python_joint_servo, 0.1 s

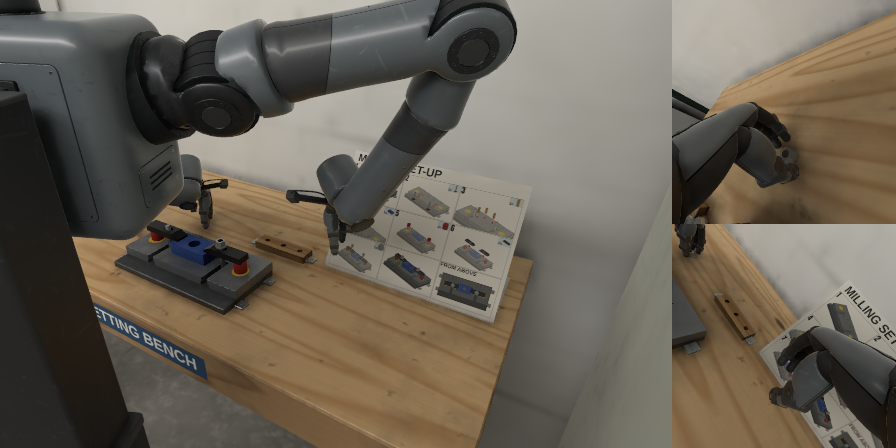R joints 32 110 -95 134 -23 -29 118, 361 -341 139, 0 0 -100, 100 0 0, 35, tips 17 21 123, 26 72 124, 6 72 124, -13 40 66. L joints 39 21 -66 69 7 -63 88, 626 69 20, 0 0 -100, -96 -30 0, 35, tips 17 -20 124, 26 -73 125, 6 -72 124, -13 -40 66. Torso joints 857. Base. Camera -446 -421 637, 87 9 -49, 11 -99 2
right.servo_j([0.558, 1.924, -1.658, 2.335, -0.400, -0.505, 2.057])
right.gripper.move(0.035)
right.move_thumb(0.017, 0.021, 0.123)
right.move_index(0.026, 0.072, 0.124)
right.move_middle(0.006, 0.072, 0.124)
right.move_ring(-0.013, 0.040, 0.066)
left.servo_j([0.672, 0.365, -1.160, 1.196, 0.116, -1.101, 1.531])
left.gripper.move(0.035)
left.move_thumb(0.017, -0.020, 0.124)
left.move_index(0.026, -0.073, 0.125)
left.move_middle(0.006, -0.072, 0.124)
left.move_ring(-0.013, -0.040, 0.066)
torso.move(0.857)
base.move(0.000, 0.000, 0.000)

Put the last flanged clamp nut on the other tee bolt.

right.move_middle(0.006, 0.073, 0.124)
left.gripper.move(0.030)
left.move_thumb(0.017, -0.024, 0.124)
left.move_index(0.026, -0.069, 0.125)
left.move_middle(0.006, -0.069, 0.125)
